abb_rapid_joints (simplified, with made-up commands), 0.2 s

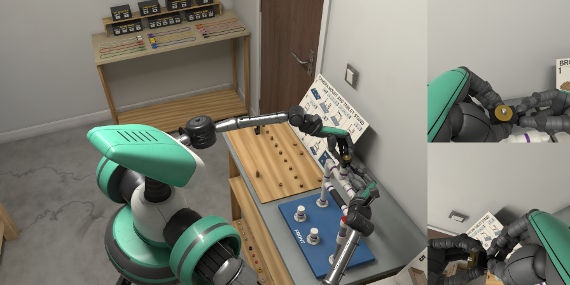R joints 26 50 -6 100 91 -36 69, 606 -256 344, 36 93 4, 91 -34 -26, 0, tips 15 39 124, 23 54 125, 6 56 126, -10 40 61, -21 40 55. L joints 97 -4 -75 45 91 -46 37, 622 -220 359, -14 -63 -76, -93 34 -11, 15, tips 14 -31 124, 18 -60 125, 4 -61 125, -12 -54 121, -28 -57 109. Torso joints 285. Base. Camera -278 -688 1298, 45 60 -66, 76 -65 -7
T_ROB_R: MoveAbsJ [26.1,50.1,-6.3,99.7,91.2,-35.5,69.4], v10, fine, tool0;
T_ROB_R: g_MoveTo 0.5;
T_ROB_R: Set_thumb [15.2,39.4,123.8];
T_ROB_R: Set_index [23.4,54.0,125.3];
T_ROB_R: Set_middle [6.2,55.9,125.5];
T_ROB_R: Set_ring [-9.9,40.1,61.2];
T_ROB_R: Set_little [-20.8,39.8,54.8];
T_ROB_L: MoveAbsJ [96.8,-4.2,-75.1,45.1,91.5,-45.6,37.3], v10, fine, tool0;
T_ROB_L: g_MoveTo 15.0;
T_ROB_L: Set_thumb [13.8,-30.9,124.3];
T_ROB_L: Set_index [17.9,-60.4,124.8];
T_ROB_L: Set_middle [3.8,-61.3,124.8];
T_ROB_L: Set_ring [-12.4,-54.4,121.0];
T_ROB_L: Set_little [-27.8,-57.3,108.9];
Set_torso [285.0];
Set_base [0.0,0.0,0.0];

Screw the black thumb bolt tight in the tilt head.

T_ROB_R: MoveAbsJ [34.6,54.3,-12.4,97.2,91.9,-49.2,97.9], v200, fine, tool0;
T_ROB_R: Set_thumb [17.0,54.3,118.2];
T_ROB_R: Set_index [21.6,45.8,122.2];
T_ROB_R: Set_middle [5.5,46.0,121.4];
T_ROB_R: Set_ring [-9.9,41.1,58.2];
T_ROB_R: Set_little [-20.8,39.8,52.8];
T_ROB_L: MoveAbsJ [96.6,-4.6,-75.1,44.4,91.5,-45.2,36.9], v20, fine, tool0;
T_ROB_L: g_MoveTo 0.5;
T_ROB_L: Set_thumb [16.5,-66.5,109.1];
T_ROB_L: Set_index [19.8,-38.6,115.1];
T_ROB_L: Set_middle [4.5,-47.9,118.3];
T_ROB_L: Set_ring [-12.3,-54.9,121.6];
T_ROB_L: Set_little [-27.7,-57.3,108.9];
